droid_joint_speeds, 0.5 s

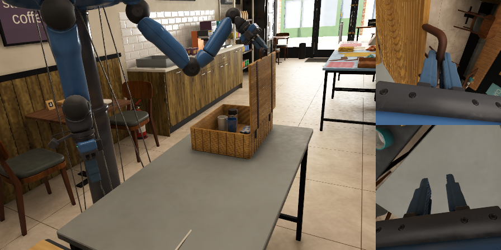R joints 39 -12 125 3 -105 -98, 316 -396 1011, 13 -5 -99, -85 50 -14, 29. L joints 38 34 108 26 -104 -113, 595 495 1291, 69 0 -72, 72 0 69, 12. Torso joints 841. Base. Camera 998 -923 1451, -49 80 -34, 86 50 -7

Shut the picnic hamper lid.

[0.00, 0.00, 0.00, 0.00, 0.00, 0.00, 0.69, 0.22, -0.29, 0.38, 0.23, 0.00, -0.05, 0.91, 0.000, 0.000, 0.000, 0.000]
